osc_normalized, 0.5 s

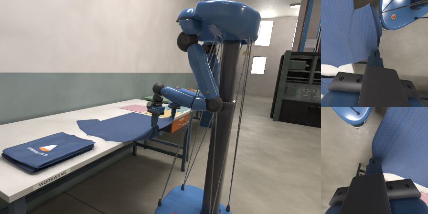R 329 -247 852, 7 0 -100, 77 64 5, 3. L 239 241 911, 8 0 -100, -98 19 -8, 2. Base. Camera -322 1260 1266, 45 -87 -20, -88 -47 7

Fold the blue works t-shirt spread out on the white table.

[0.158, 0.000, 0.130, 0.002, 0.093, -0.388, 0.97, 0.392, -0.009, 0.312, -0.034, -0.268, 0.123, 0.95, 0.000, 0.000, 0.000]
